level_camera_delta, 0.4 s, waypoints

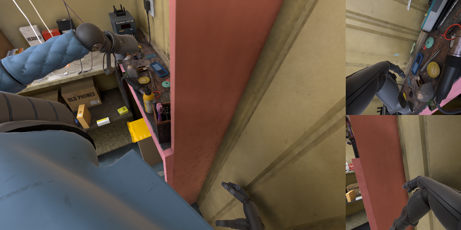R 168 599 126, -67 60 45, 33 -31 89, 96, tips 17 -13 122, 29 106 123, 6 107 125, -18 107 121. L -175 342 607, -24 77 60, -86 11 -49, 43, tips 17 -5 123, 27 -86 125, 6 -44 75, -13 -40 67. Camera 1426, 0 76 65, 100 0 0

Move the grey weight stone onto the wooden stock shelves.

R500526500500500500500 L500500501500500500500t500499500i500500500m500500500r500500500
